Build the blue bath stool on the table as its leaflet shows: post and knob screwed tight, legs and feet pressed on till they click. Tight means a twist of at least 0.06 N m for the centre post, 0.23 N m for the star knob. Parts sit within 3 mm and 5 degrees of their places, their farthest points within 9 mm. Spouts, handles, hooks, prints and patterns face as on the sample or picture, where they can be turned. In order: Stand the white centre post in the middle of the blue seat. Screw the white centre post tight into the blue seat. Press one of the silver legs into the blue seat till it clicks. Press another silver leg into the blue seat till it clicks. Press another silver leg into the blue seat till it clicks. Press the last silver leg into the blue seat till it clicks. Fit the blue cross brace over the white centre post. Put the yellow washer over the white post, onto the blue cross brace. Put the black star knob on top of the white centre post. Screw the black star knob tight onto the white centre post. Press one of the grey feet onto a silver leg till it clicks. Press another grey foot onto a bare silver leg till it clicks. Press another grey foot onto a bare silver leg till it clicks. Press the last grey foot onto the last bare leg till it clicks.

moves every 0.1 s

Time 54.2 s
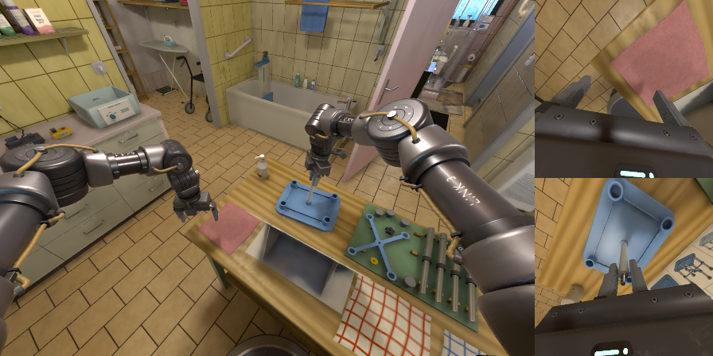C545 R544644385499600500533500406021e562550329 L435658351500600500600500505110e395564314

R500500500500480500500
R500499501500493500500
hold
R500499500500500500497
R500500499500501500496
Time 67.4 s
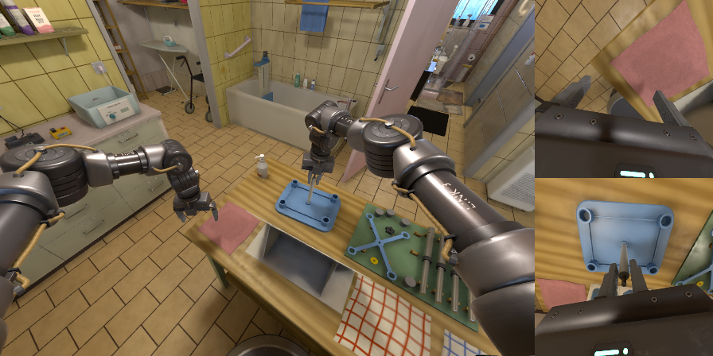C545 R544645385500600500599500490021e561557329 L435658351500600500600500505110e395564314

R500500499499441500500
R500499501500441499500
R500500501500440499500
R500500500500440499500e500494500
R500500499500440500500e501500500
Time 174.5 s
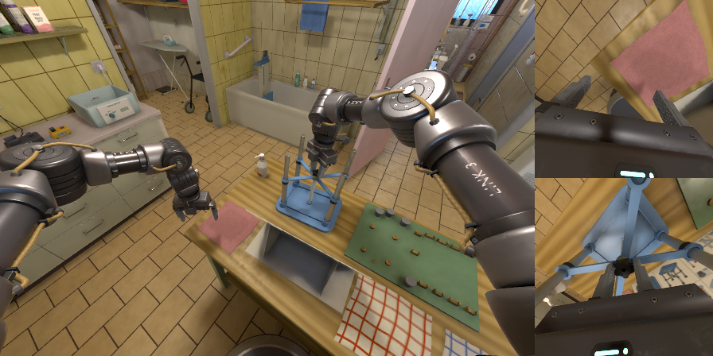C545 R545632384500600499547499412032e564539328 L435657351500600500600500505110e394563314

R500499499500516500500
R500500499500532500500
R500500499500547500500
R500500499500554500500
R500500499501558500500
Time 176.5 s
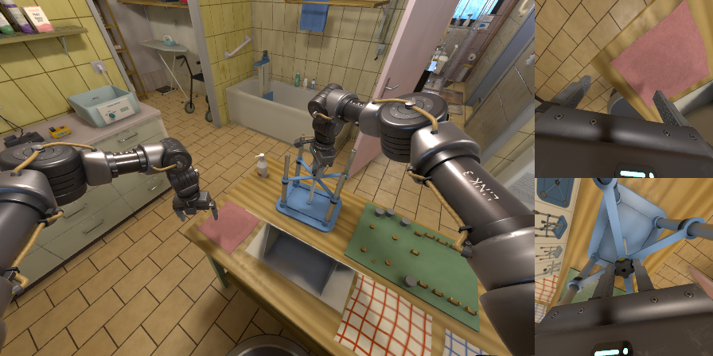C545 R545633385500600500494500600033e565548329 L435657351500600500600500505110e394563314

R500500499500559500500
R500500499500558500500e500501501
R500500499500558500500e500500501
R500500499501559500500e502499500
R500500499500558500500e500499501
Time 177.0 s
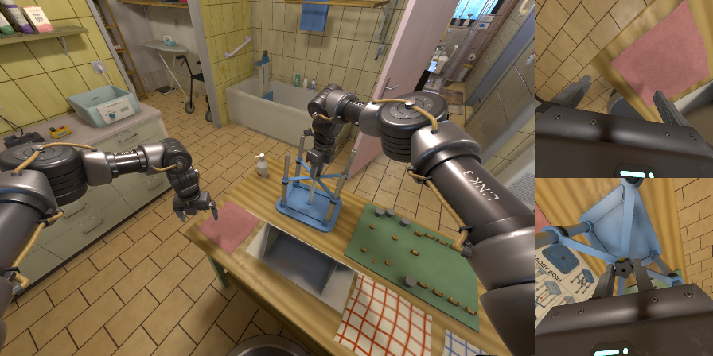C545 R545633385500600500579500561033e565548329 L435657351500600500600500505110e394563314

R500500499500558500500e500498501
R500500499500558500500
R500500499500558500500e500501501
R500500499501553500500
R500500499501546500500
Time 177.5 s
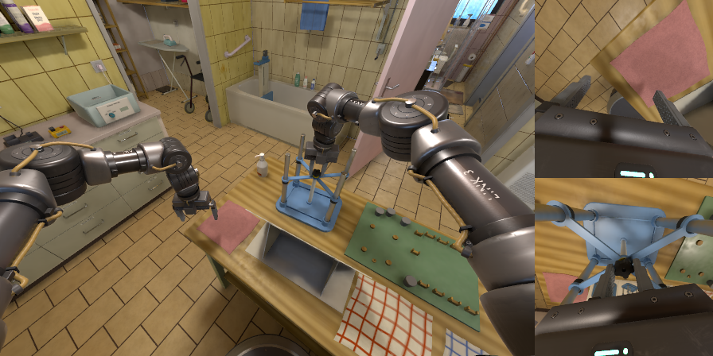C545 R545632385501600500596499473033e565547329 L435656351500600500600500505110e394563314

R500500499500528500500
hold
R500500499500503500500
hold
hold
hold
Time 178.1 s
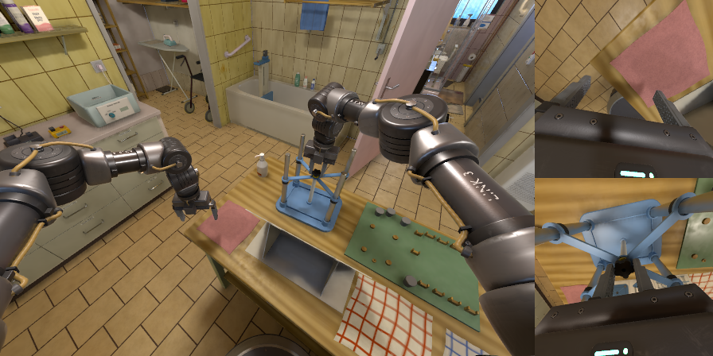C545 R545632385501600500590499456032e565548329 L435656351500600500600500505110e394563314

R500500499500499500507
hold
hold
hold
R500499500500491500500
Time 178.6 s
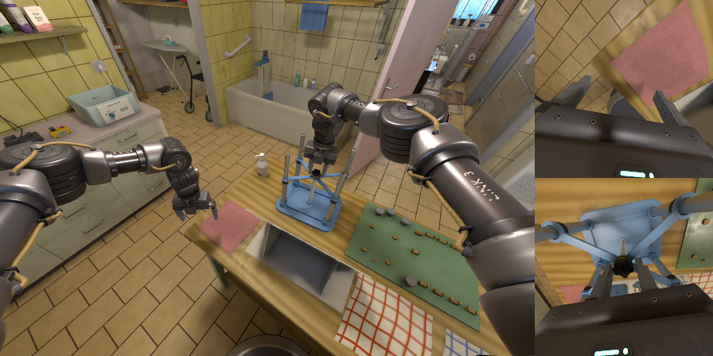C545 R545632384501600500590499457039e565548329 L435656351500600500600500505110e394563314

R500499500500476500500
R500499500499460500500
R500500500499449500500
R500499501500444500500e501485499
R500500500500442500500
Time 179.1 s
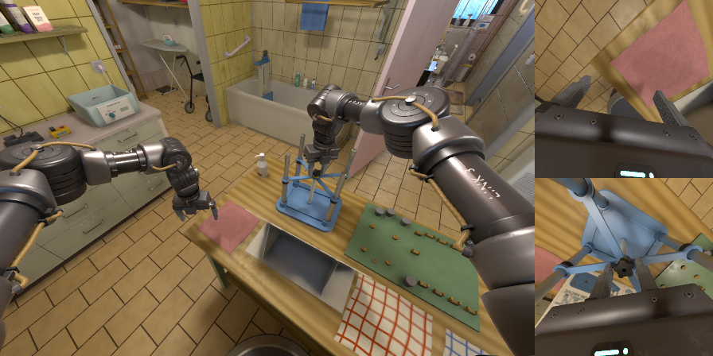C545 R545632385500600500598500520039e565545329 L435656351500600500600500505110e394563314

R500499500500441500500
R500500499500442500500e500497499
R500499500500442500500
R500500500499441500500e501501501
R500500500500442500500e500502500
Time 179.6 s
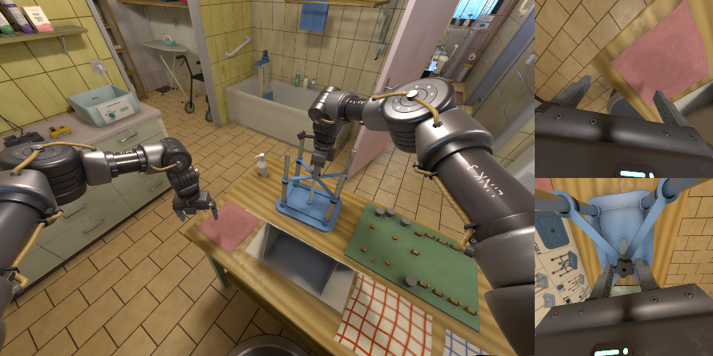C545 R545632385500600500530501596039e565542328 L435657351500600500600500505110e394563314

R500500500500441499500
R500500500500441499500e498501500
R500499500500442499500e499501500
R500501499499443500500
R501500500500441500500e502501500
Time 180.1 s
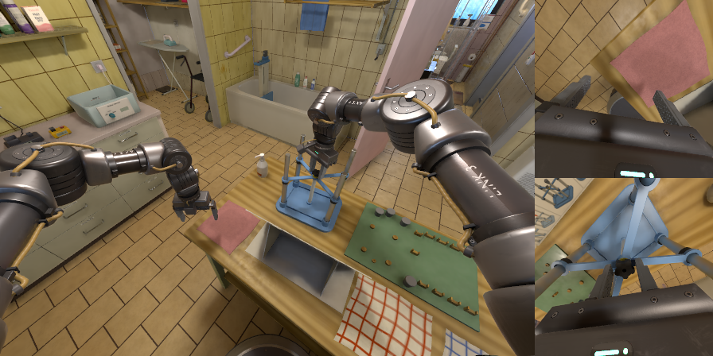C545 R545632384500600499438501578039e565542328 L435657351500600500600500505110e394563314

R500499500500441500500
R500500500500441500500e500502500
R500499500500442500500e500502500
R500500499499442500500
R500500500500442500500e500501500
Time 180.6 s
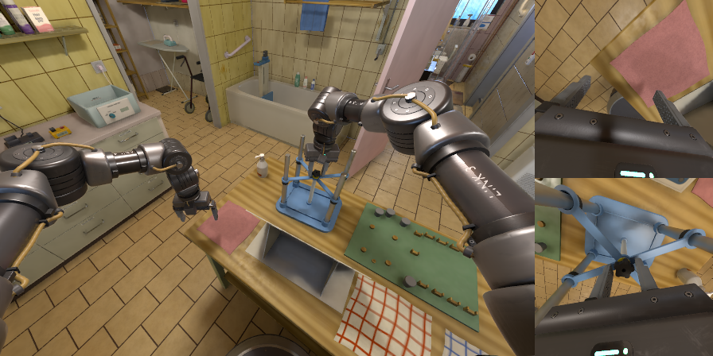C545 R545633384500600499400500492039e565543328 L435657351500600500600500505110e394563314

R500500500500441499500
R500500500500442500500e500501500
R500499500500442500500e501501500
R501500500500442500500
R500500500500441500500e501499500
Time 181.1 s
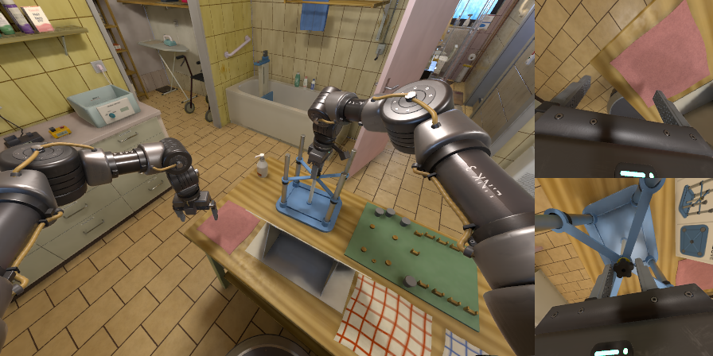C545 R545632384500600499442499418039e565542328 L435657351500600500600500505110e394563314

R500500500500441499500e498502500
R500500499500442499500
R500499500500445500500
R500499500499450500500
R500500500499463500500
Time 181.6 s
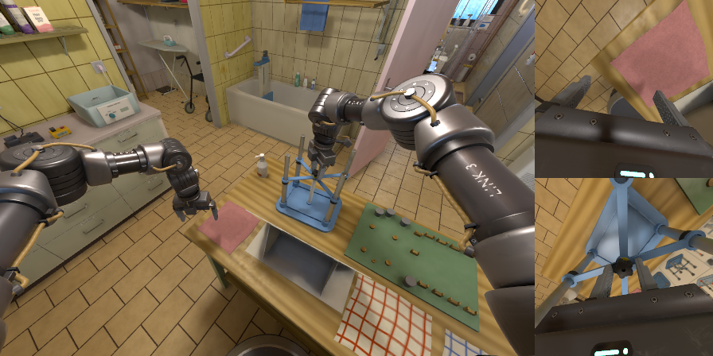C545 R545633385500600499538499407039e565540328 L435657351500600500600500505110e394563314

R500500500500480500500
hold
hold
R500500500500500500497
R500500499500500500496
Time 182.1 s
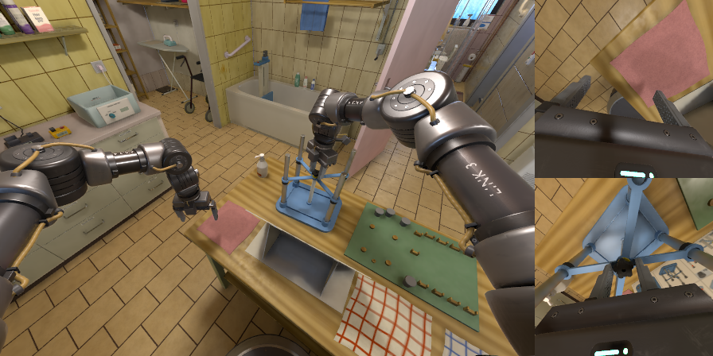C545 R545633385500600500548500412039e564539328 L435657351500600500600500505110e394563314

hold
hold
R500499500500500500497
hold
R500499500500500500497
hold
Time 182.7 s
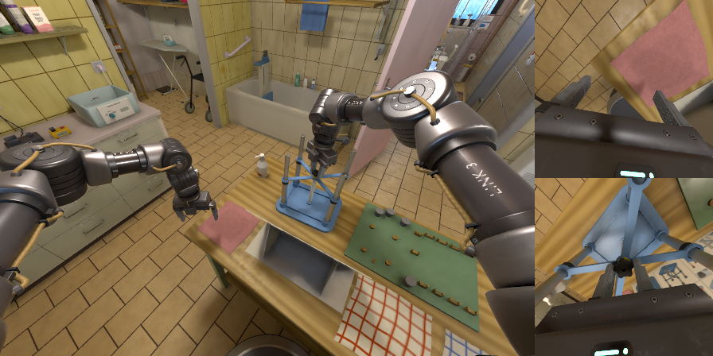C545 R545633384500600499548500412033e564539328 L435657351500600500600500505110e394563314

R500500500500509500500
R500500500500525500500
R500500500500541500500
R500500499500551500500
R500500499500556500500
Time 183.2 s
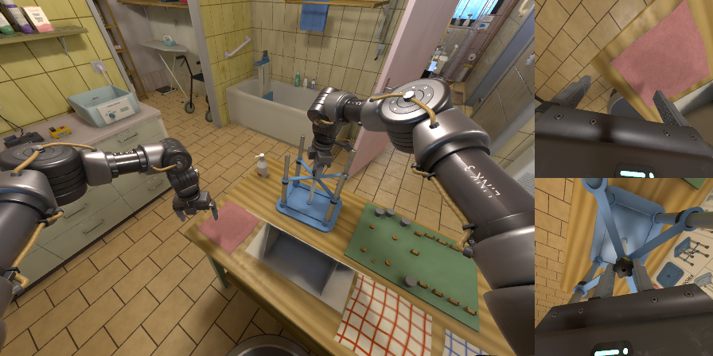C545 R545633384500600499495499400033e564542328 L435657351500600500600500505110e394563314

R500500499500558500500
R500500499500559500500
R501500499500558500500
R500500499501559500500e502505500
R500500499501559500500
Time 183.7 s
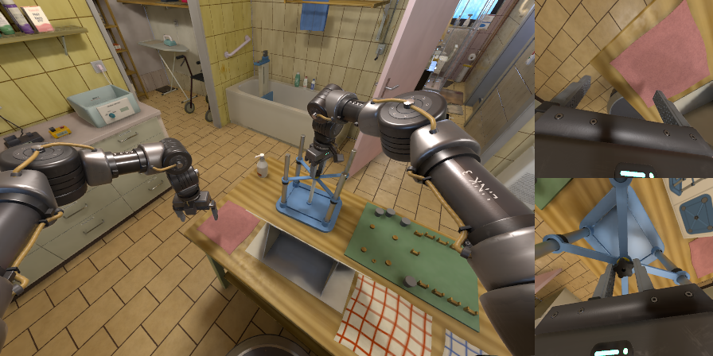C545 R545633384500600499420500441033e564547329 L435657351500600500600500505110e394563314

R500500499501558500500e503499500
R500500499500558501500
R500500499500558500500e499498500
R500500499500558500500
R500500499500558500500e500499501
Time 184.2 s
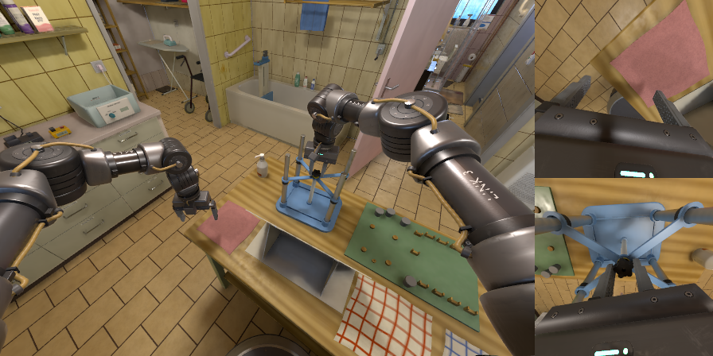C545 R545632385500600500409500542033e565547329 L435657351500600500600500505110e394563314

R500500499500559501500e502500500
R500500499500559500500e500498501
R500500499500559500500
R500500499500558500500e500499500
R500500499500559500500
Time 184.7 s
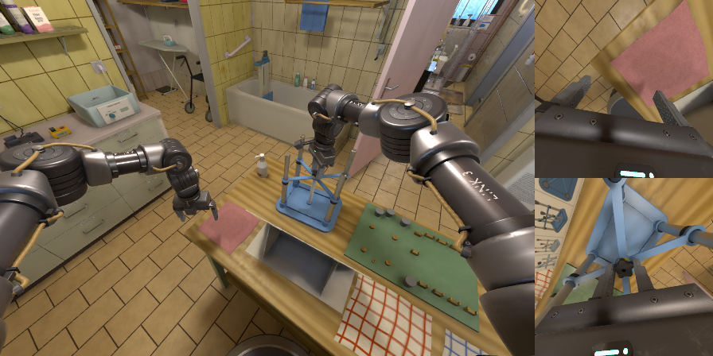C545 R545633385500600499484501599033e565548329 L435657351500600500600500505110e394563314

R500500499501559500500e503499500
R500500499501559500500e502499499
R500500499501558501500e502497500
R500500499500558501500e500500500 Le500500500
R500500499500559501500e501500499
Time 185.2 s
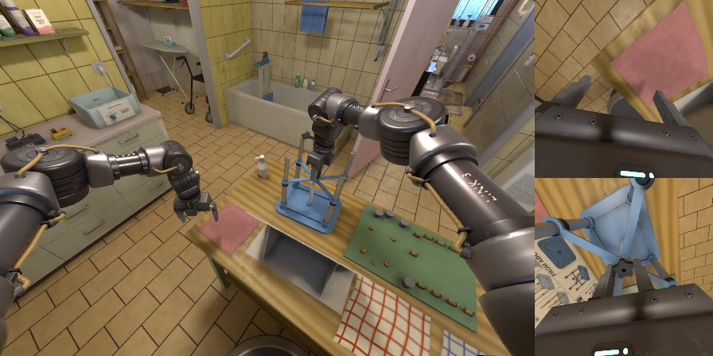C545 R545634385500600500572500569033e565549329 L435658351500600500600500505110e395564314

R500500499500559500500e500500500
R500500500500559500500e499498500
R500500499500558500500
R500500499500556500500e498502501
R500500499500551500500
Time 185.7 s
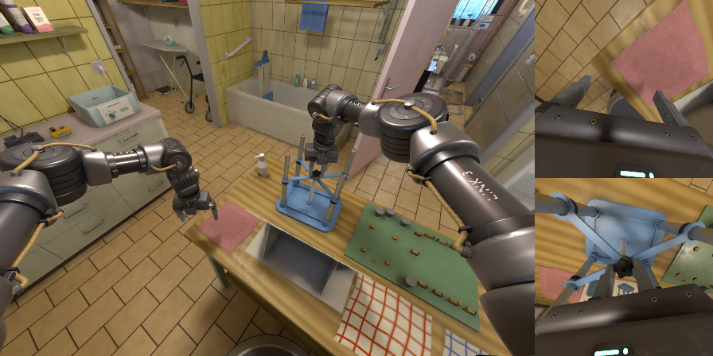C545 R545633385500600499598500481033e564548329 L435657351500600500600500505110e394563314

R500500499500538500500
R501500499500520500500
hold
hold
R500500499500500500500
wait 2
R500500499500500500507
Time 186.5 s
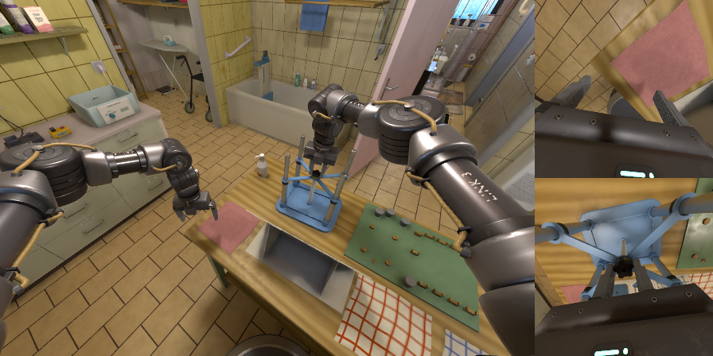C545 R545633385500600500590500457033e564549329 L435657351500600500600500505110e394563314

hold
hold
hold
R500499500500497500500
R500499501500484500500
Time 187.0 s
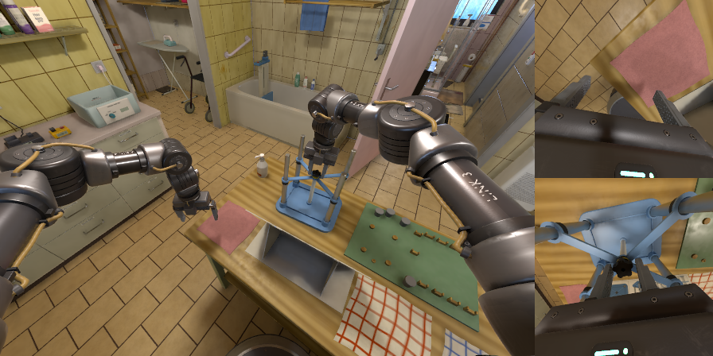C545 R545633384500600500590499457040e565549329 L435657351500600500600500505110e394563314

R500499501500467500500
R500500500500453500500
R500500500500446500500
R500499500500443500500e502487499
R500499500500442500500
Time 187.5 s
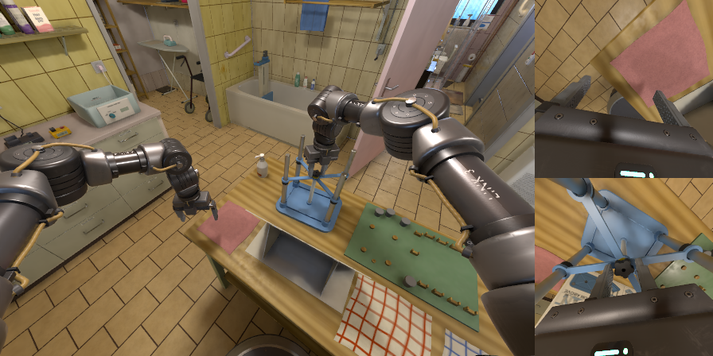C545 R545633385500600500596500529040e565545329 L435657351500600500600500505110e394563314

R500499500500441500500
R500500500500442499500e500499500
R500500500500441499500
R500501500499442500500e500502501
R500499500499442500500e500501501
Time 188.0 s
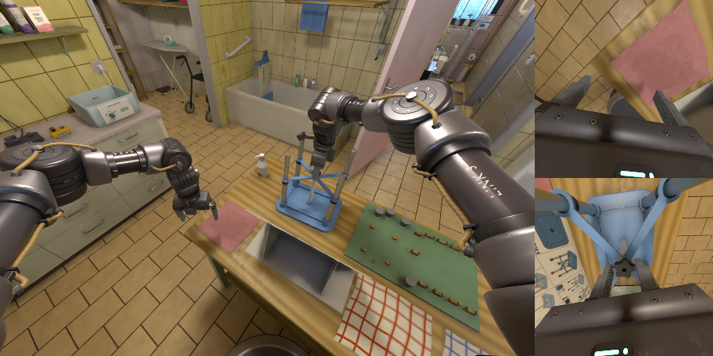C545 R545633384500600500538500592040e565543328 L435657351500600500600500505110e394563314

R500500500500442500500
R500500500500441499500e499499500
R501500500500441499500e499501500
R500499500500441500500e501503500
R500499500500441500500
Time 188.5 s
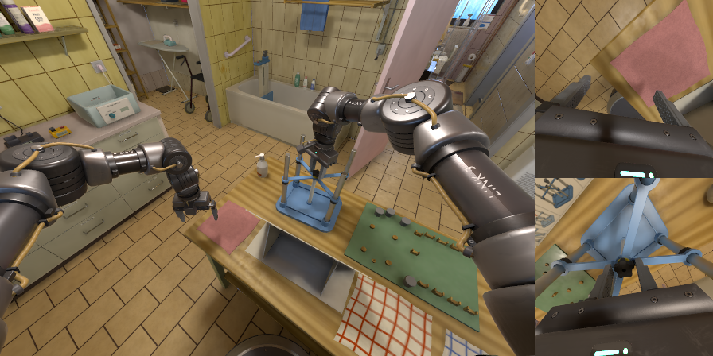C545 R545633385500600500437500578040e565543328 L435657351500600500600500505110e394563314

R500500499500442500500e498500499
R500500499500441499500e499502500
R500500499499441500500
R500500500500441500500e498499499
R500500500500442500500e498500499
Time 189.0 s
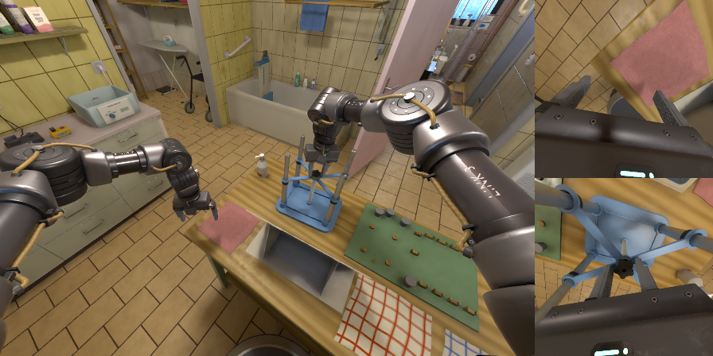C545 R545633384500600499400500492040e565543328 L435657351500600500600500505110e394563314

R500500500500441500500e500502500
R501499500500441500500e501500500
R500499500500441500500e500500500
R500500500500442500500e500501500
R500500500500442500500e500502500
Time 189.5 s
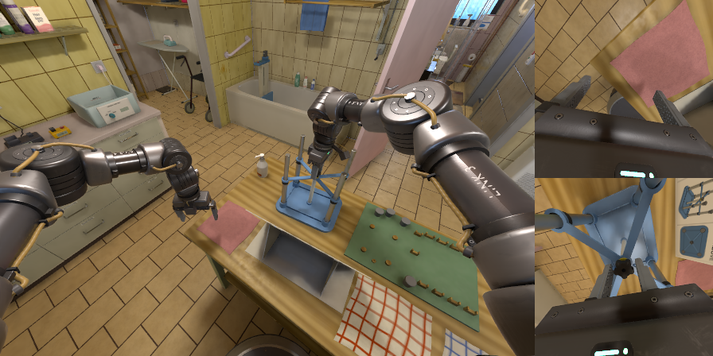C545 R545633384500600499443499418040e565543329 L435657351500600500600500505110e394563314

R500500500500442499500
R500500500500443499500e500497500
R500500499500447500500
R500500500499454500500
R500499500499471500500
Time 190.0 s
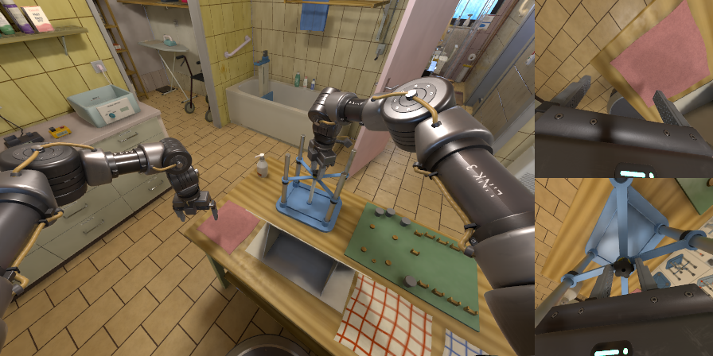C545 R545633384500600500538499407040e565541328 L435657351500600500600500505110e394563314

hold
hold
R500500500501500500497
R500500500501500500496
hold
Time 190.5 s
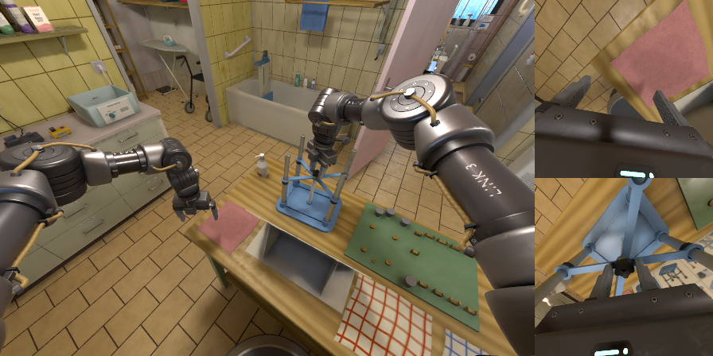C545 R545633385500600500548500412036e565540328 L435657351500600500600500505110e394563314

R500500499500501500497
hold
R500500500500500500497
hold
hold
R500500500500503500500
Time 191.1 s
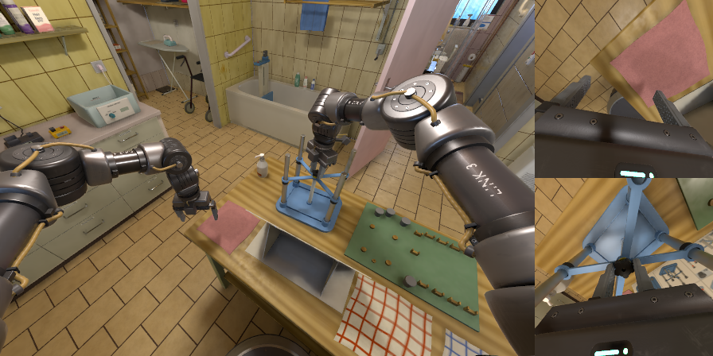C545 R545633385500600500548500412032e565540328 L435657351500600500600500505110e394563314

R500500500500516500500
R500500500500532500500
R500500499500547500500
R500500499500555500500
R500500499500558501500
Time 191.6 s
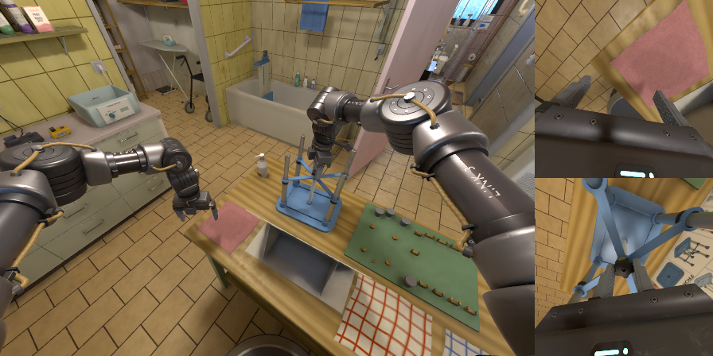C545 R545633384501600499495499400032e565544328 L435657351500600500600500505110e394563314

R500500499500559501500
R500500499500558500500
R500500499500558500500e499506501
R500500499500558500500e501499501
R500500499500559500500
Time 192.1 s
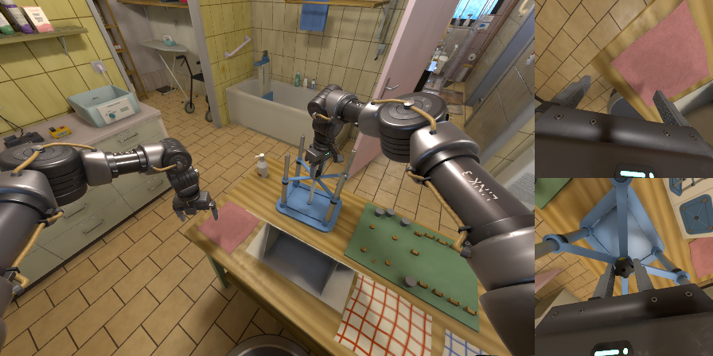C545 R545633384500600499414500448032e565547329 L435657351500600500600500505110e394563314

R500500499500558500500e501499501
R500500499500558500500
R500500499501558500500e503499499
R500500499501559500500e502499499
R500500499500559500500e501497501
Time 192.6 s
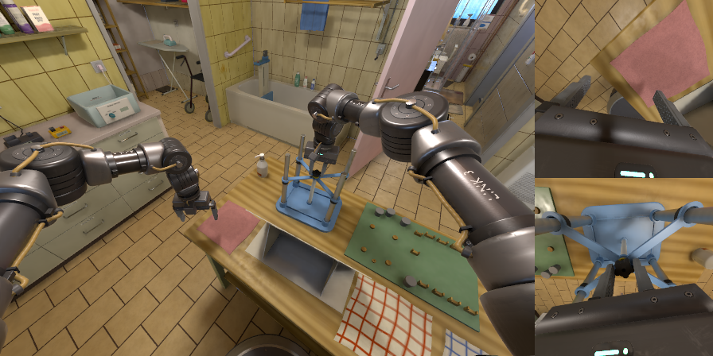C545 R545633385500600500409500541032e565548329 L435657351500600500600500505110e394563314

R500500499500559500500
R500500499500559500500e500501501
R500500499500559501500e502500499
R500500499500559501500e502497500
R500500499500559500500
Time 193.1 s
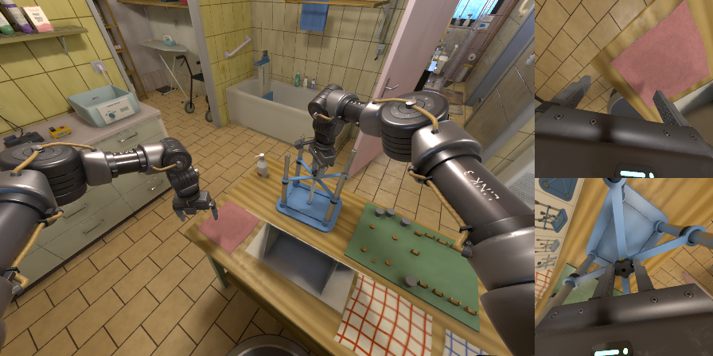C545 R545633385500600500484500599032e565547329 L435657351500600500600500505110e394563314

R500500499500559500500e500500500
R500500499501558500500e502499499
R500500499501558500500e503498500
R500500500500558500500e499499501
R500500499500558500500
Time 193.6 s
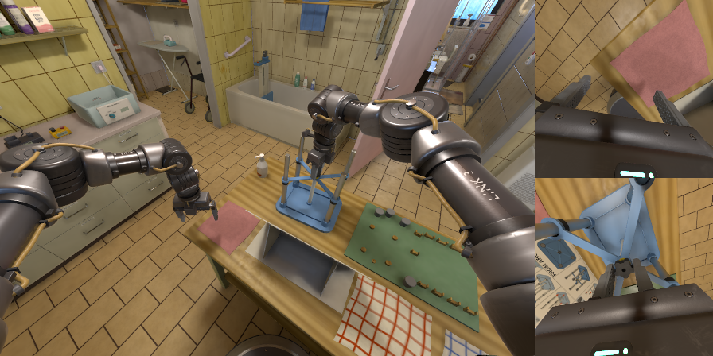C545 R545633385500600500573500569032e565547329 L435657351500600500600500505110e394563314

R500500499500559500500e500500501
R500500499501559500500e502499500
R500500499501558500500
R500500499500553500500
R500500499500546501500
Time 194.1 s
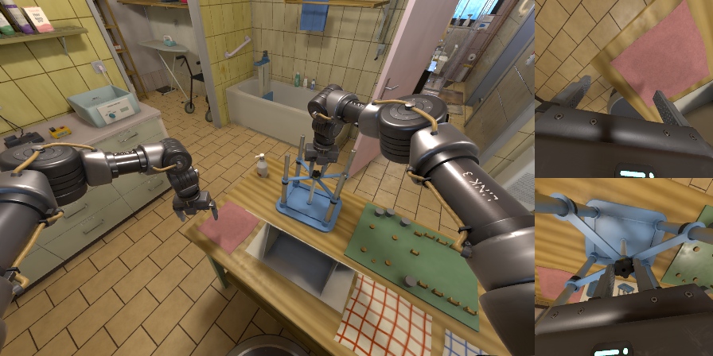C545 R545633385501600500598499481032e564549329 L435657351500600500600500505110e394563314

R500500499500529500500
hold
R500500499500502500500
hold
hold
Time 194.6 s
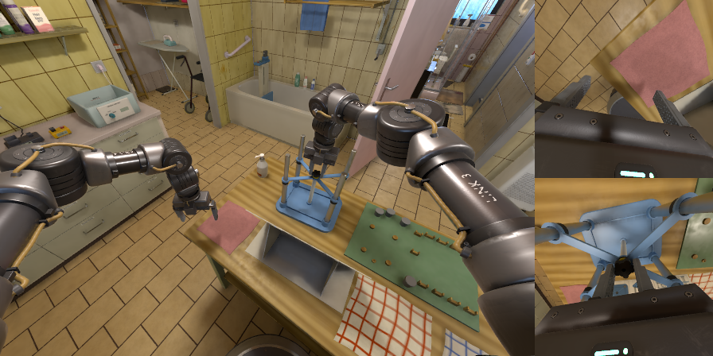C545 R545633385500600500590500457032e564550329 L435657351500600500600500505110e394563314

hold
R500500500500500500507
hold
hold
hold
R500500500500491500500
